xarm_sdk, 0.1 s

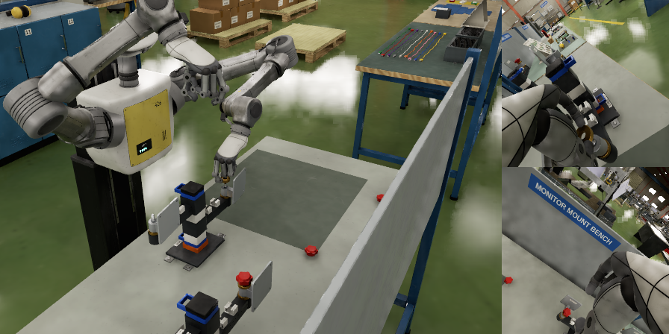R 564 -277 534, 0 -1 -100, 100 0 0, 22, tips 15 24 122, 17 78 123, 7 47 80, -11 43 71. L 442 -16 157, 0 -2 -100, -3 100 -2, 11, tips 17 -36 122, 18 -77 123, 7 -49 67, -11 -47 60. Base. Camera 1164 -1092 940, -44 75 -50, 86 51 1
right.set_servo_cartesian([563.7, -277.4, 534.4, 179.8, 0.3, 90.1])
right.set_gripper_position(184)
right.move_thumb(15.3, 23.8, 122.3)
right.move_index(17.3, 78.0, 123.3)
right.move_middle(7.0, 46.7, 80.3)
right.move_ring(-10.7, 43.3, 71.1)
left.set_servo_cartesian([442.4, -16.4, 157.1, -179.0, 0.0, -178.5])
left.set_gripper_position(87)
left.move_thumb(17.4, -36.3, 121.9)
left.move_index(17.7, -77.2, 122.5)
left.move_middle(6.8, -48.9, 67.5)
left.move_ring(-10.8, -46.7, 60.3)
base.move(0.0, 0.0, 0.0)

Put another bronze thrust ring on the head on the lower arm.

right.set_servo_cartesian([563.3, -277.4, 534.5, 179.8, 0.4, 90.1])
right.set_gripper_position(181)
right.move_thumb(15.7, 24.2, 122.4)
right.move_index(17.4, 78.1, 123.3)
right.move_middle(7.0, 46.5, 80.2)
right.move_ring(-10.7, 43.5, 70.3)
left.set_servo_cartesian([442.9, -14.9, 156.4, -179.0, 0.0, -178.4])
left.set_gripper_position(0)
left.move_thumb(20.4, -71.3, 100.9)
left.move_index(26.8, -33.1, 94.5)
left.move_middle(6.8, -49.0, 67.4)
left.move_ring(-10.8, -46.8, 60.3)
base.move(-0.1, 0.1, 0.0)
